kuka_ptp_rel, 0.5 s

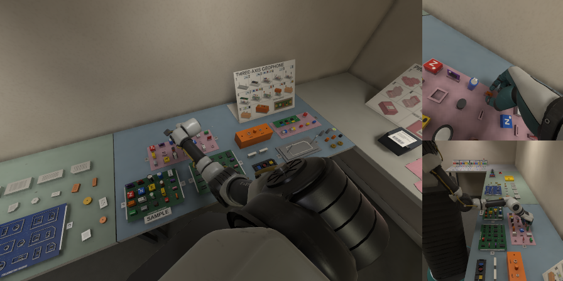R joints 24 7 65 2 -48 22, 593 -302 29, 11 14 -98, 94 -34 6, 7, tips 15 31 125, 15 63 126, 6 43 74, -10 40 66, -22 40 59. Torso joints 445. Base. Head -41 52. Camera 49 -54 737, 47 -41 -79, -66 -75 0

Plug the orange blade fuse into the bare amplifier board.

PTP_REL {A1 0.05, A2 -0.07, A3 -0.77, A4 -0.06, A5 0.72, A6 -0.01}
GRIP(0.0)
SET_thumb({thumb_x 0.2, thumb_y 10.5, thumb_z 0.1})
SET_index({index_x 1.1, index_y -11.4, index_z 0.2})
